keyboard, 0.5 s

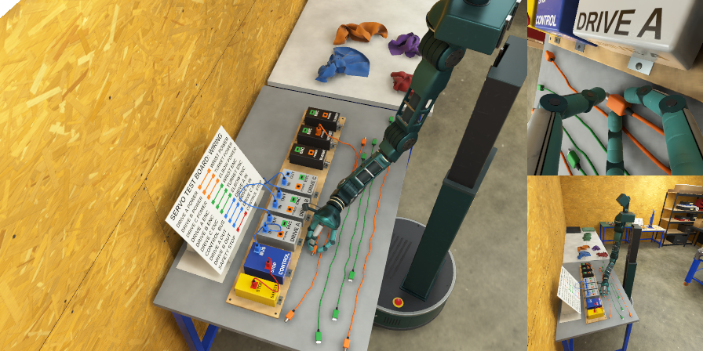R 104 1534 891, -45 67 -59, 39 74 54, 27, tips 0 -22 152, 19 11 153, -19 11 152. Base. Camera 1556, -4 78 62, 100 5 0

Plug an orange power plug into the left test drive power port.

> f3 x27 thumb 0 21 -12 index -27 -15 -19 middle 26 -15 -18
